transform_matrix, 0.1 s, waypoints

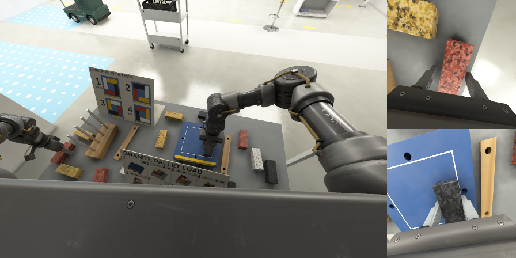R 419 -72 76, 0 0 -100, -16 -99 0, 45. L 365 760 20, -1 0 -100, 21 98 0, 68. Base. Camera 118 3 726, 52 2 -86, 4 -100 0
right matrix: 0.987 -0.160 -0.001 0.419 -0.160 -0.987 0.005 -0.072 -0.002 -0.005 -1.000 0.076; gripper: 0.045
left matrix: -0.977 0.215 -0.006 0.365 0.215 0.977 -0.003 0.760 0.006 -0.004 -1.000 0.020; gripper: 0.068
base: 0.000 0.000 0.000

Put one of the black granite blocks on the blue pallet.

right matrix: 0.989 -0.150 -0.003 0.420 -0.150 -0.989 -0.003 -0.072 -0.002 0.003 -1.000 0.076; gripper: 0.058
left matrix: -0.978 0.207 0.003 0.365 0.207 0.978 -0.002 0.760 -0.003 -0.001 -1.000 0.020; gripper: 0.028
